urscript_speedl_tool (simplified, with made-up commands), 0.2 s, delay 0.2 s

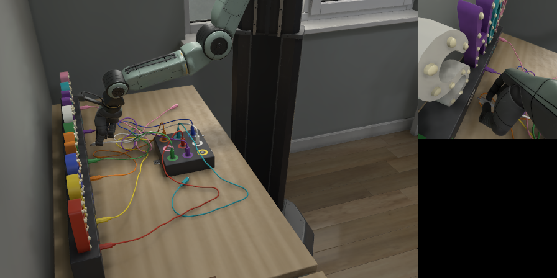R -388 795 1214, -18 90 -39, -25 34 90, 0, tips 24 42 128, 25 67 131, 8 54 75, -14 52 67. Base. Camera 840, 0 53 85, 100 1 0

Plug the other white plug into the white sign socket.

speedl(in_tool([0.000, 0.000, 0.000, 0.00, 0.00, 0.00]), a=5)
rq_move(255)
set_thumb([0.000, -0.020, 0.015])
set_index([0.001, 0.020, 0.015])
set_middle([0.000, 0.000, 0.000])
set_ring([0.000, 0.000, 0.000])
set_base([0.000, 0.000, 0.00])
